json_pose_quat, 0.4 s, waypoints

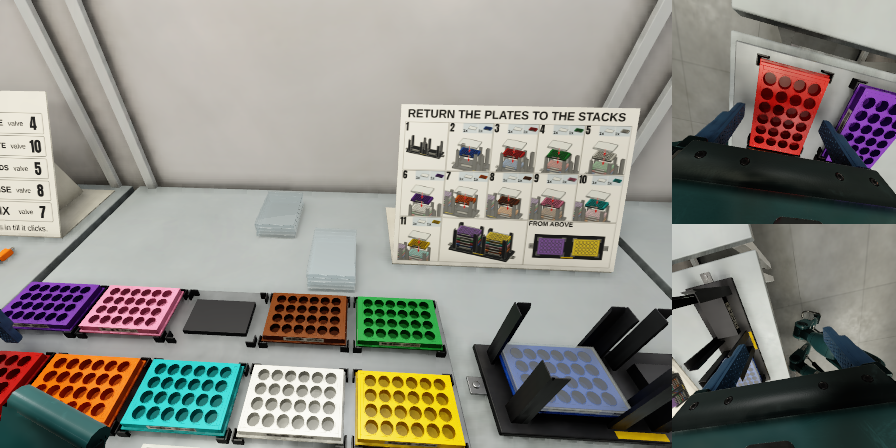R 287 -364 172, 0 1 -100, -95 -31 0, 104. L 128 546 34, -2 -1 -100, 95 30 -2, 104. Base. Head 21 39. Camera 110 30 444, 73 27 -62, 35 -94 0
{"right": {"position": [0.287, -0.364, 0.172], "rotation": [0.003, -0.809, 0.588, 0.003], "gripper": 0.104}, "left": {"position": [0.128, 0.546, 0.034], "rotation": [0.007, -0.592, -0.806, 0.008], "gripper": 0.104}, "base": [0.000, 0.000, 0.000], "head": [0.359, 0.673]}

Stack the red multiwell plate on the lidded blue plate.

{"left": {"position": [0.128, 0.546, 0.028], "rotation": [0.007, -0.591, -0.806, 0.008]}}
